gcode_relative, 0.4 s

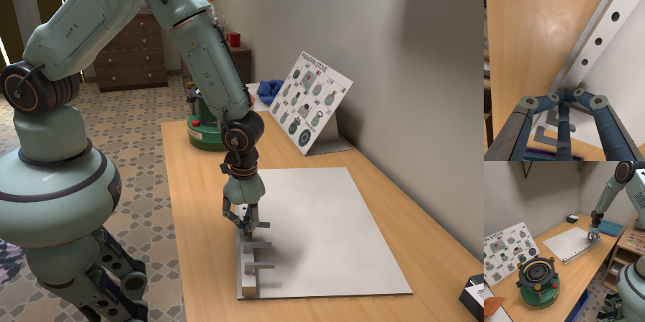R 401 -244 74, 1 0 -100, 97 -22 1, 2, tips 0 -8 145, 9 4 145, -9 4 145. Base. Camera 239 -846 644, 21 82 -53, 97 -26 -1

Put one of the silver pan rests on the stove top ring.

G91 G1 X-3.2 Y34.3 Z61.4 A-0.1 B-0.1 C2.0 S1.1
M100 (thumb) 0.0 -5.4 3.8
M100 (index) 4.7 3.4 5.5
M100 (middle) -4.7 3.6 4.6
